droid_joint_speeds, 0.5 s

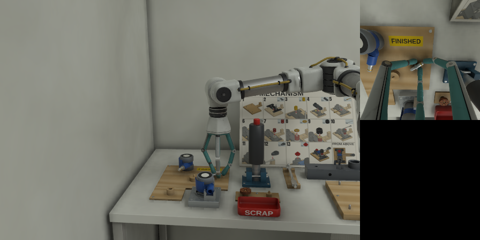R joints 114 66 -108 104 94 -83 -137, 599 -414 798, 0 0 -100, -99 12 0, 20, tips 0 -16 199, 14 8 199, -14 9 199. Torso joints 213. Base. Camera 64 679 1277, 52 -82 -23, -85 -52 -3

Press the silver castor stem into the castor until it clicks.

[0.00, 0.00, 0.00, 0.00, 0.00, 0.00, 0.00, 0.96, 0.000, 0.019, -0.001, -0.012, -0.007, 0.000, 0.008, -0.006, 0.001, 0.000, 0.000, 0.000, 0.000]
